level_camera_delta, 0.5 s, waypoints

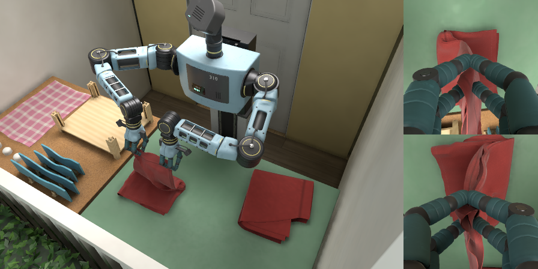R -333 1061 890, -8 99 -13, 50 15 85, 0, tips 19 -8 128, 19 2 126, -19 9 129, -19 -9 129. L -183 1065 806, -8 99 -13, -50 -15 -85, 0, tips 19 4 131, 19 -5 132, -19 -9 131, -19 8 132. Base. Camera 1282, -4 74 67, 100 6 0

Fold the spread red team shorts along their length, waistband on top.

R522492541511500493500t500517491i500478486m500471481r500530481 L523493541511500493500t500476485i500536472m500535476r500464475 B500500500
